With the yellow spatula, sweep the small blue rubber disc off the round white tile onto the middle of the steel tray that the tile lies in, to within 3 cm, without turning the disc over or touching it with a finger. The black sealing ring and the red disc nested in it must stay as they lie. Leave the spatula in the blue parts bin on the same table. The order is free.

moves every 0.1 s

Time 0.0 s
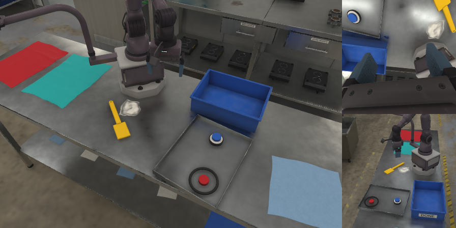C547 R495629419498600498401499512094e467552484

hold
R497502498499500501500
R492506494498500501500
R483512489497500502500
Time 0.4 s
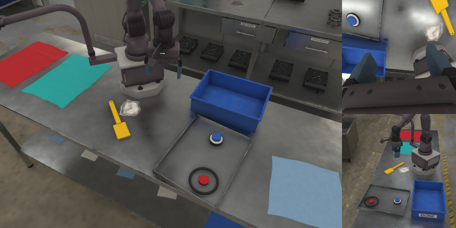C547 R492631418497600496401498512094e467552483

R474519483495500504500
R465523479493499506500
R458526478491497507500
R453527479491496507500
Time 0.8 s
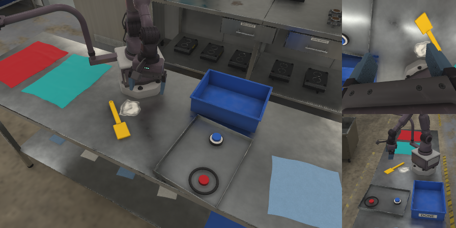C547 R479640410490599487401491511094e466553478

R451527483492495507460
R450527489493492507460
R450528494493490507460
R452529502494489505500
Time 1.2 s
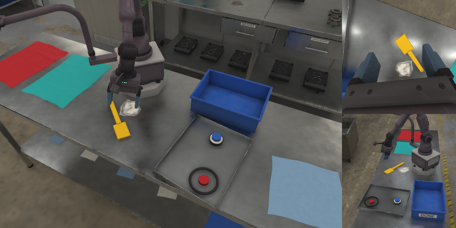C547 R454654404482594473402481499071e464555472

R456530510495487503466e480504489
R462533518496485500500e472505489
R469536525497485497500e468508489
R479538531498485494500e467510487
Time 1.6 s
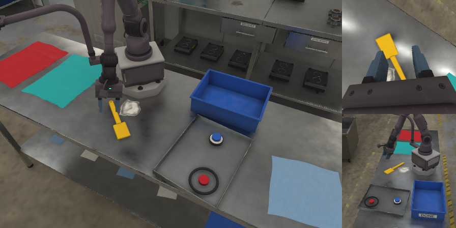C547 R439669413490593464404482479048e453558467

R489539535498486491500e472514483
R498536536499488490500e482517477
R502532533499490490500e490520472
R504525526499493491500e495520473
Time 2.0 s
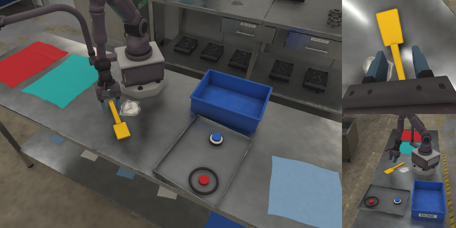C547 R438685428511592463407496463048e444565457

R504517517499496494500e498516479
R503509509500498497500e500510487
R501504503500499499500e501504495
Re500501499
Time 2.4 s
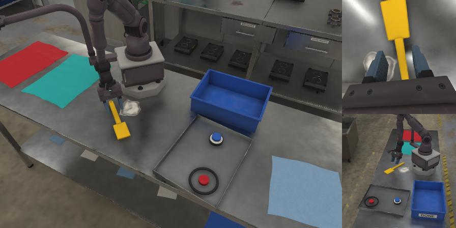C547 R439688432516591463408500460048e443570451

hold
hold
R500503501
R499508502e504509489
R499515504e511519476
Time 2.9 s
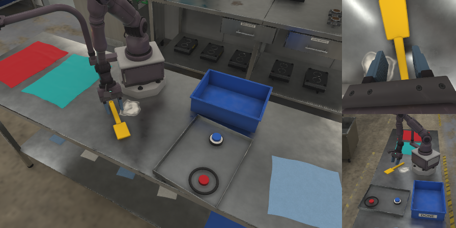C547 R439691432516591463408500460048e444571448

R499523505e518530466
R498524504e519534467
R499520502e515529475
R500514500e510521484
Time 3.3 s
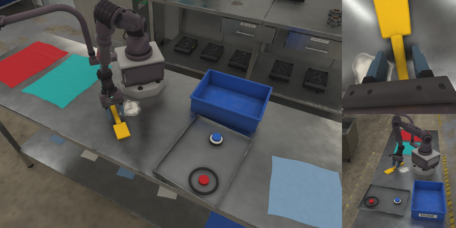C547 R438700434516591463408500460048e451585435

R500509499e508513491
R500504500e506507495
hold
hold
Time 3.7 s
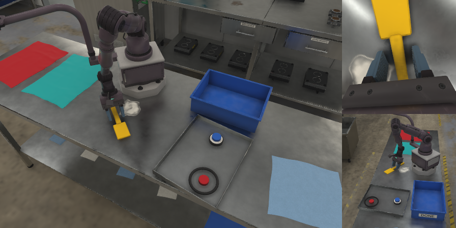C547 R438702434516591463408500460048e453588433

R500500500500501500460
R500500500500501500460
R501500500500500500464
hold
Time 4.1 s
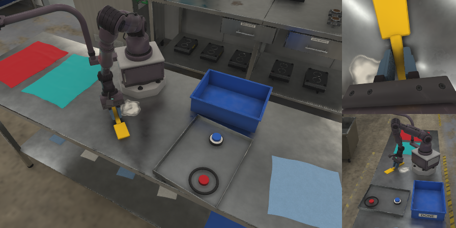C547 R438702434516591462408500460019e453588433

R500500500
hold
hold
hold
hold
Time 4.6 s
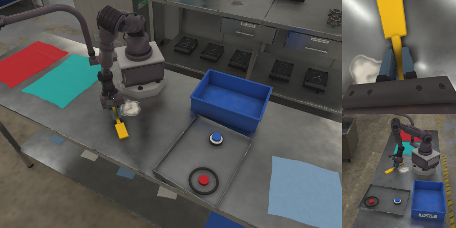C547 R438702434516591462408500460015e453588433

R501495500504502499500e508493503
R504489500508505497500e514485508
R511482499512509495500e513472518
R517476499515512494500
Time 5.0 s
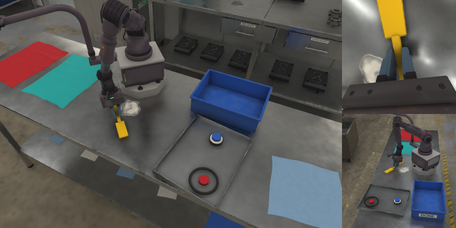C547 R441697434517594472406508468014e458582437

R520475498516512494500
R522477497515511495500e512474525
R524479496514511495500e524483518
R527479495514511495500e529489514
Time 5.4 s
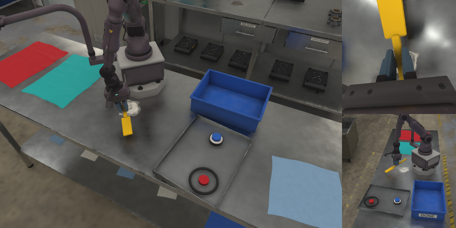C547 R449688432521597488403519485014e464569448

R534479495516512494500e532492514
R541478494517513494500
R547477492518514493500
R553477490519515493500
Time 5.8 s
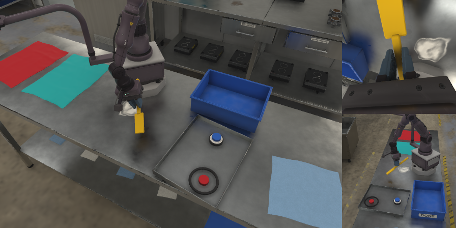C547 R468677429530595509405529511014e477566454

R557478489520515493500
R559480488519514493500
R560482488518514493500
R561484487518514493500
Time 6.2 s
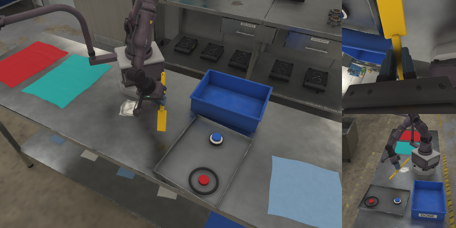C547 R493668424543586528413530539014e487568456

R561486486519515493500
R561487485519515492500
R561488485520516492500
R561490484521517492500
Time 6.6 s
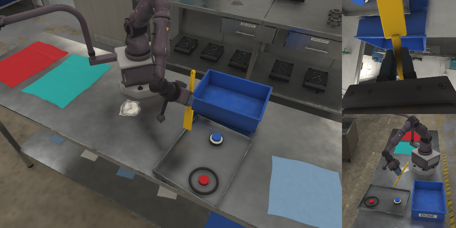C547 R520662418558571540427523565014e493575452

R560494483521517492500
R559498482521518491500
R552503482520516492500
R542510483516513494500
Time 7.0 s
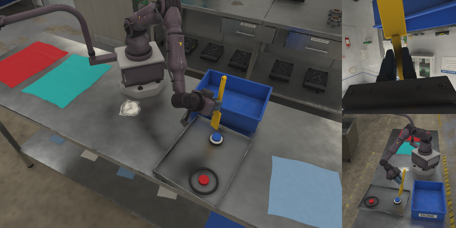C547 R545661411575549544446506584014e498587445

R529513486510509496500
R517513489504505498500
R507510493501503499500
R502504497
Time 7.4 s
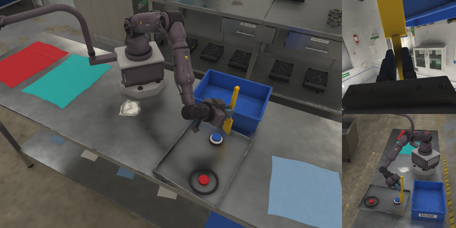C547 R554666407580543543453499588014e500595441

hold
R500500499
hold
R497504499
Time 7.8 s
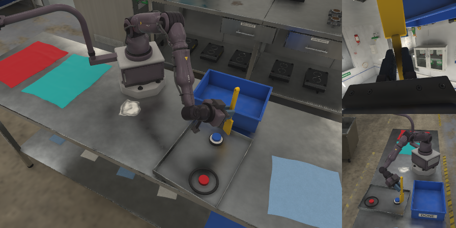C547 R554666407580542542454500589014e500595441

R493509498
R491509496499499501500
R491505495
R480502489
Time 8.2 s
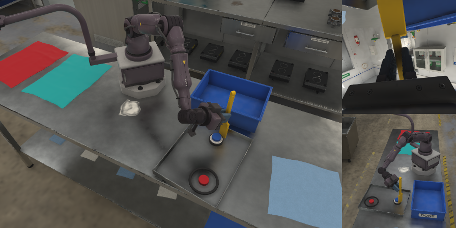C547 R550669405579544542453500588014e499597439

R463500481
R454499476
R453499475
R466498481501505501500
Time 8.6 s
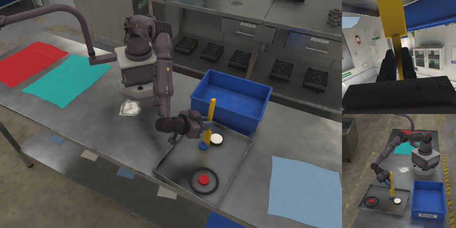C547 R531669395580544541454500589014e491600433

R486497490502514503500
R501495496503522505500
R505495498505527507500e509471519
R503495497505530508500
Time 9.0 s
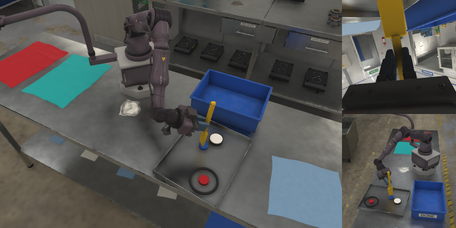C547 R530667393586549515488492599014e491591437

R502495496505531509500
R502496496505532509500
R502498497505532508500
R501499497505531508500
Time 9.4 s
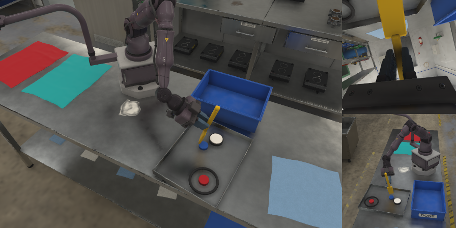C547 R531666391577560478537486592014e494579448

R500500497505531508500
R499502498505531508500
R499504499505532509500e515491524
R499505499505532509500e518495523
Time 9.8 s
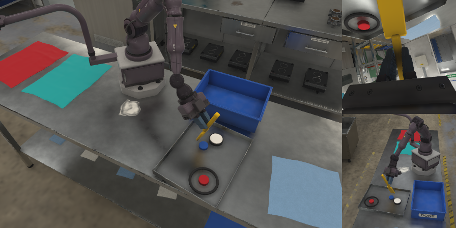C547 R531667390555570454573487567014e498573458

R499505499505531508500
R498506499505531508500
R498507500505532509500
R498507501504529508500
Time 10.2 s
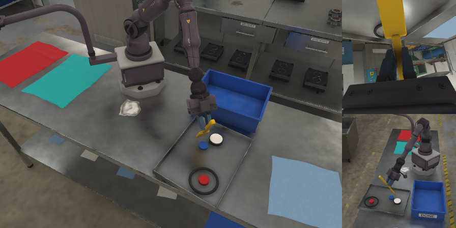C547 R530670390515580442598495519014e506574466

R498506501503523506500
R498504501502514504500
R499501500501506502500
hold
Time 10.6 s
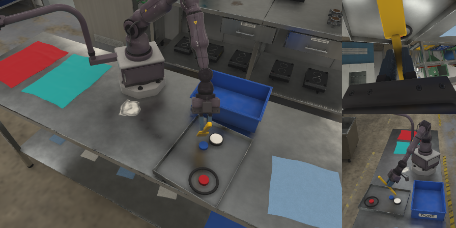C547 R530671390500582442600500501014e510577467

R500500500
hold
R500504499
R500510498500499500500
R499512498499498500500
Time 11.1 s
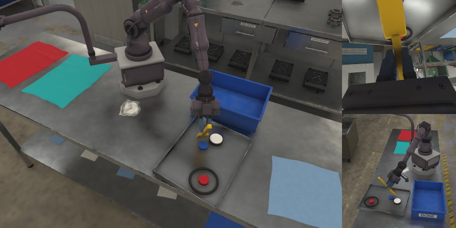C547 R530674390501582442600500502014e511579466

R499509499
R500505499500500500500
R501502496
R500499488
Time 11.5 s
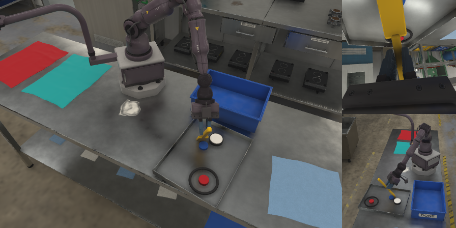C547 R530676388502581442600500502014e513581466

R500498480
R500498476
R500498475
R500499482
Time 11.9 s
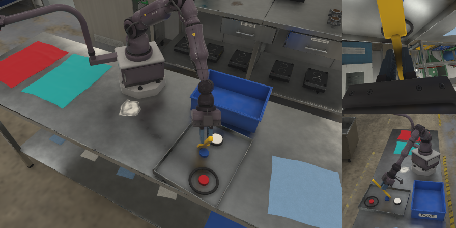C547 R530675378501581442600500502014e508583457

R500499492
hold
hold
hold
hold
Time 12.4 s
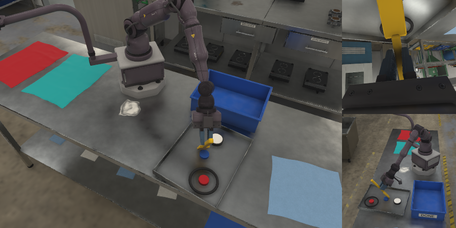C547 R530675377502581442600500502014e508584456

R501498502
R501495503
R500486505501502499500
R501478508503506497500
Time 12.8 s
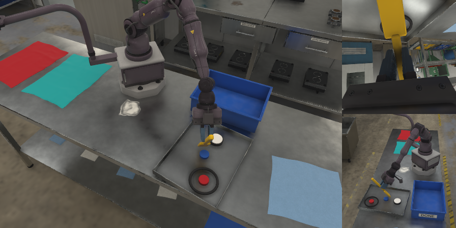C547 R530671379501582443600498500014e507581457

R503471513506512494500
R507468518508518490500
R512473527510523487500
R518480535512526486500
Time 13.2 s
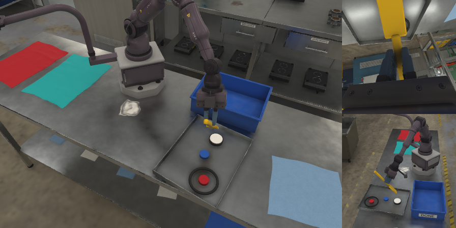C547 R534658389500589454594484470014e500572462

R523489544513526486500e497489514
R526496550512526486500e500491516
R528503553511525486500
R529508554511524487500
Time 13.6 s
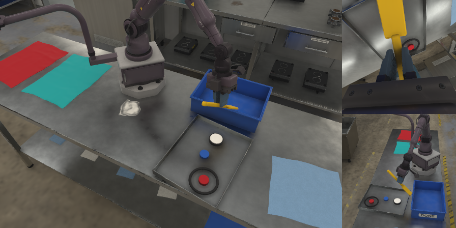C547 R546657411505595470570475433014e500568469

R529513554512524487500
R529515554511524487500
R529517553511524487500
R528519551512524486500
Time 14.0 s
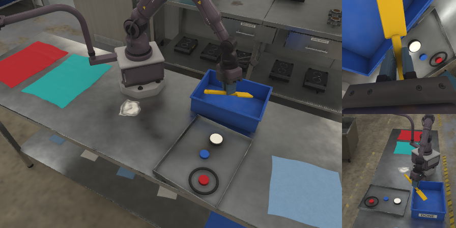C547 R559664435516597483536478409014e505568476

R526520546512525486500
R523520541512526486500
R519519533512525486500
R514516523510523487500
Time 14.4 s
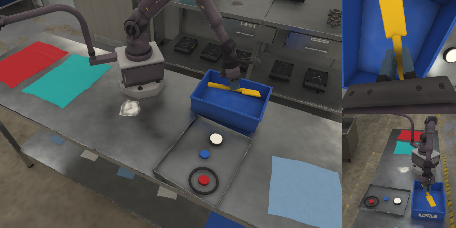C547 R568673451531595491495492400014e509570479

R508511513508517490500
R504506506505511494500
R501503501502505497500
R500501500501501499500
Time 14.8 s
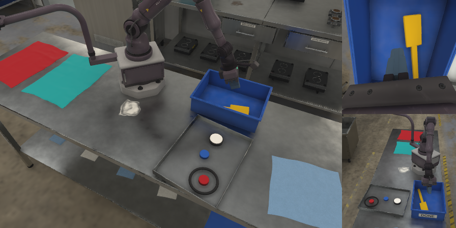C547 R570675454538592492480499402000e509571477

R500500500
R500500500500500500500
R500500500500500500540
R498503499500500501540
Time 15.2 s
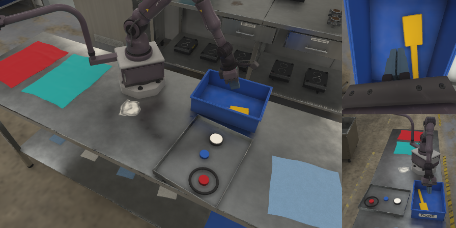C547 R570676454538592492480500402012e509571477

R495506498500501502540
R490511497501501503540
R486516495501502504535
R485520494501502504500
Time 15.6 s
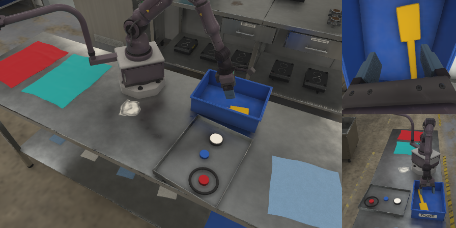C547 R565681452533594492478500402076e510573475

R486522494501502504500
R490522496501502503500
R494523498500501502500
R497523499500500501500
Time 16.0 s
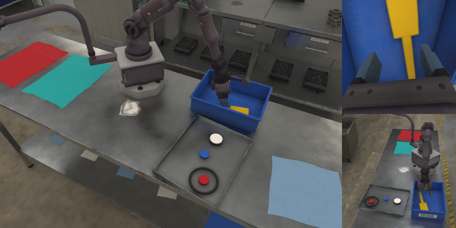C547 R561692450529596493476500403076e514579471

R499523499
R500520500
R500517500
R500512499
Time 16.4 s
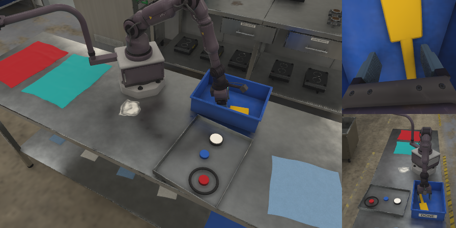C547 R561700450528596493476500403076e517585467

R500508500
R500504501
hold
R500500500
R500500500500500500460
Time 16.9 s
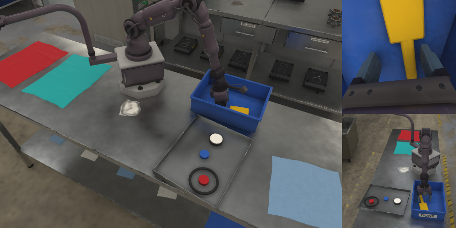C547 R561701450529596493476500403076e517587466

R500500500500500500460
R500500500500500500460
R500500500500500500460
R500500500500500500464
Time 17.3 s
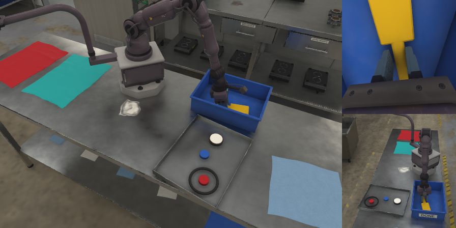C547 R561701450529596493476500403021e517587466

hold
hold
hold
hold
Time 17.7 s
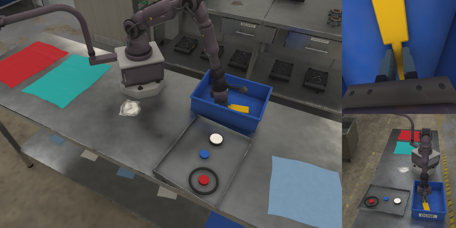C547 R561701450529596493476500403016e517587466

hold
hold
R501495500
R503490501
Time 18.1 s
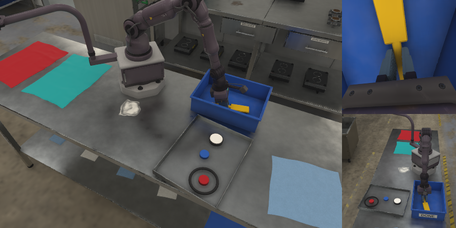C547 R561700450529596493476500403014e517586466

R509487502500501501500
R514486504500502501500
R518493505500504501500
R520502505499505502500
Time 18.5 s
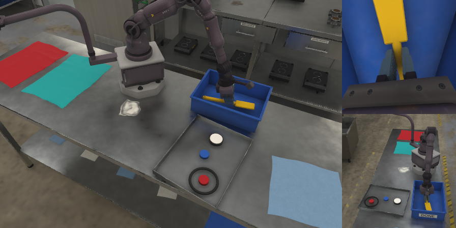C547 R567696452526596492472499404014e520585474

R515509504
R509511502500501500500
R504510501
R502507501
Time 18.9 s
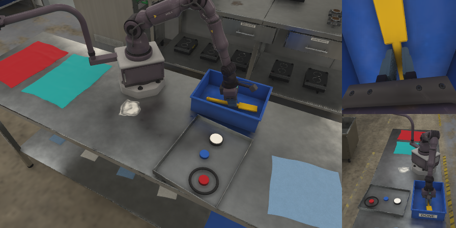C547 R571700453525596491470499405014e524590478

R500503500
hold
hold
hold
R500500500500500500532
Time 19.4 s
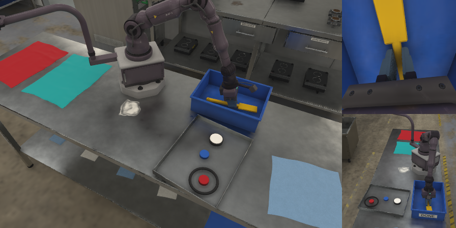C547 R571701453526596491470499405014e525590478

hold
hold
hold
R500497500
